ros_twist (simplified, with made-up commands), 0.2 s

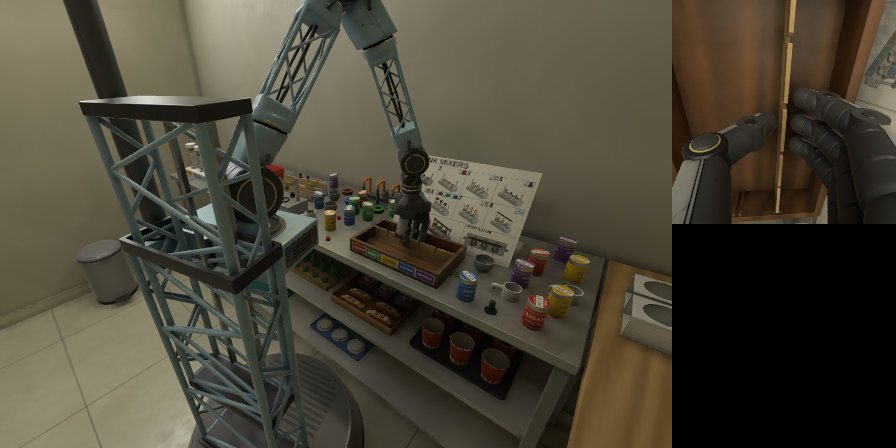R 453 -299 849, 10 -1 -100, 97 -23 10, 16, tips 0 -21 176, 30 18 178, 0 18 178, -30 18 178. Base. Camera -435 -510 1367, 78 43 -46, 47 -88 -3

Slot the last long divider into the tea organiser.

twist: {linear: {x: -0.004, y: 0.002, z: 0.079}, angular: {x: 0.00, y: 0.00, z: 0.00}}
gripper: {position: 0.017}
thumb: {thumb_x: 0.000, thumb_y: 0.000, thumb_z: 0.000}
index: {index_x: 0.000, index_y: 0.000, index_z: 0.000}
middle: {middle_x: 0.000, middle_y: 0.000, middle_z: 0.000}
ring: {ring_x: 0.000, ring_y: 0.000, ring_z: 0.000}
cmd_vel: {linear: {x: 0.000, y: 0.000}, angular: {z: 0.00}}
